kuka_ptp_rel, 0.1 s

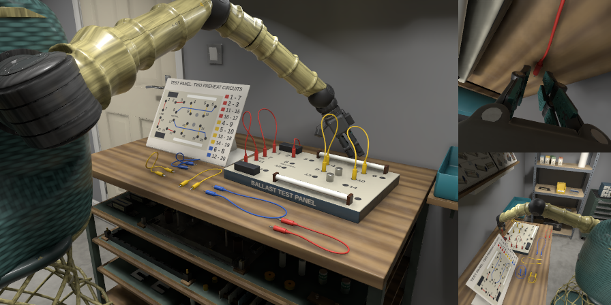R joints 113 -17 -27 70 4 -29 62, 994 -316 45, 31 -45 -84, 82 57 0, 26. Torso joints 637. Base. Camera -119 -817 441, 67 67 -33, 70 -71 -2

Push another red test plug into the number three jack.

PTP_REL {A1 -0.49, A2 0.01, A3 -0.19, A4 -0.34, A5 0.09, A6 -0.12, A7 0.34}
GRIP(26.7)
